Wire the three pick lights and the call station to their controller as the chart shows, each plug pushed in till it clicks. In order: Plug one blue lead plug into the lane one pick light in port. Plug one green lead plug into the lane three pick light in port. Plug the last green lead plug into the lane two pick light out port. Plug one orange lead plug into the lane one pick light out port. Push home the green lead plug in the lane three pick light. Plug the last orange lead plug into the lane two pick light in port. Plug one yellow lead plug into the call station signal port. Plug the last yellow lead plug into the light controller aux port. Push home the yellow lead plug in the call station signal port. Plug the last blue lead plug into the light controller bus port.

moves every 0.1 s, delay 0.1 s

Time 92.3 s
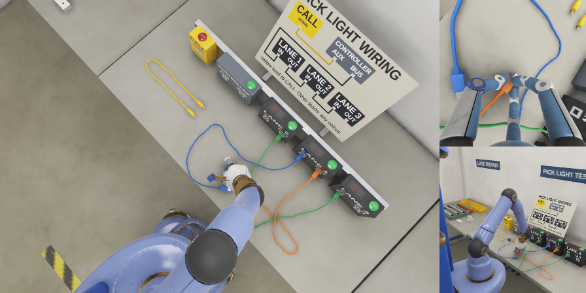C580 R503780280477587544559476577008t500486646i506503643m489510646e492654223

R488505519m508492495
R493504512i497499498
R496503506t500507497i498499499m507492496
Ri499499499
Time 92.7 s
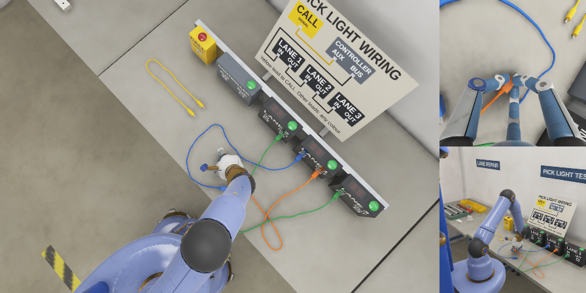C580 R497781289477587544559476577009t500486646i506504643m489510646e489656228

Rt500505498m505494497
R500500501t500502499i499500500m502498499
R500498500501500500500t500499500i501500500m500500499
R502495496506500502500t500499500i501501500m499500500
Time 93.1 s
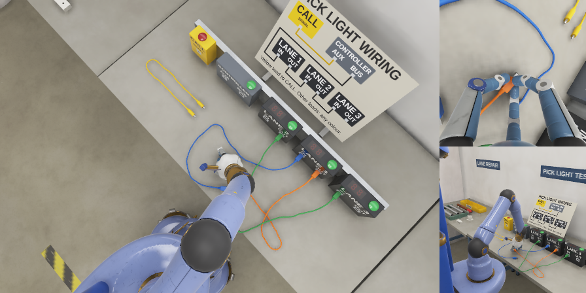C580 R497781289477587545559476577010t500485647i507504643m488511647e489656228

R504491492510500505500t500498500i502501500m499500500
R505490489512500506500t500498500i503502501m498501500
R504492489513500506500t500494500i507504501m495502500
R505495490513500506500i508505502m494501500
